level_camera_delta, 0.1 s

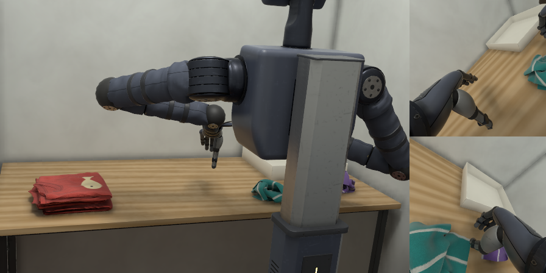R 364 540 1695, 0 100 7, 11 -7 99, 28, tips 15 26 124, 21 68 125, 4 70 125, -13 71 122, -27 73 109. L 68 473 1608, 0 98 21, -3 21 -98, 96, tips 15 12 123, 21 -105 125, 4 -106 125, -13 -107 122, -28 -103 103. Base. Camera 610, 2 24 97, 100 -7 0

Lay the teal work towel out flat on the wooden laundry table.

R502527495496508500504t500497500i500501500m500500500r500500500l500500500 L500500500t501500500i500498500m500500500r500499500l500498500 B500500500
